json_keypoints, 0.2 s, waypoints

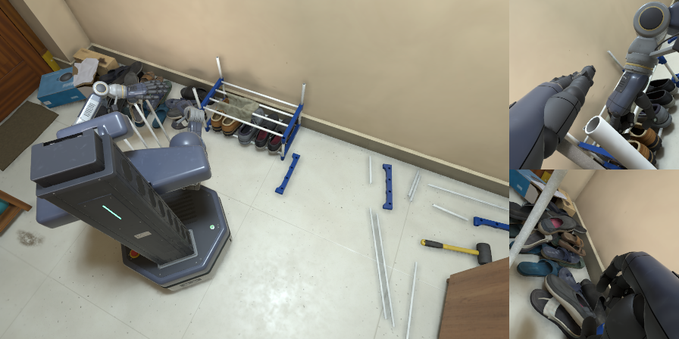R 539 -200 354, 33 10 -94, 90 27 35, 19, tips 17 23 106, 17 71 107, 7 43 74, -10 41 66, -22 39 59. L 550 -92 492, 2 -44 -90, 4 90 -44, 29, tips 56 -104 75, 26 -142 100, 4 -153 102, -17 -145 97, -40 -123 85. Base. Camera -563 -303 1586, 47 -11 -88, -32 -95 -5
{"right": {"points": [499.6, -211.8, 466.5, 521.6, -204.9, 347.1, 556.9, -194.2, 360.7], "thumb": [17.0, 22.8, 106.4], "index": [17.1, 70.8, 107.4], "middle": [6.6, 43.4, 74.1], "ring": [-9.7, 40.5, 66.0], "little": [-21.7, 38.8, 59.2]}, "left": {"points": [547.0, -39.9, 600.2, 550.5, -70.2, 481.6, 548.6, -114.2, 502.8], "thumb": [55.7, -103.5, 74.5], "index": [26.4, -141.5, 99.6], "middle": [4.1, -153.3, 102.0], "ring": [-17.3, -145.0, 97.2], "little": [-40.1, -123.1, 84.7]}, "base": [0.0, 0.0, 0.000]}

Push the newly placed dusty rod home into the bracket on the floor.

{"right": {"points": [501.7, -212.1, 463.8, 523.1, -205.2, 344.3, 558.7, -194.4, 357.8], "thumb": [16.9, 22.6, 106.8], "index": [16.9, 70.8, 107.1], "middle": [6.6, 43.7, 73.4], "ring": [-9.8, 40.4, 65.8], "little": [-21.4, 38.9, 58.8]}, "left": {"points": [549.8, -40.0, 595.8, 552.7, -72.3, 477.7, 550.7, -116.0, 499.8], "thumb": [55.4, -104.0, 74.0], "index": [27.0, -143.7, 96.4]}, "base": [0.1, 0.0, 0.000]}
